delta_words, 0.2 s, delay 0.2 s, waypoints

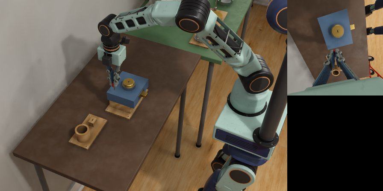R -126 1120 1164, -1 100 0, 91 1 -42, 5. Base. Camera 1299, 0 72 70, 100 0 0

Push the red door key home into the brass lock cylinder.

R right 55 up 16 away 51 tipaway 0 close 5 B500501500
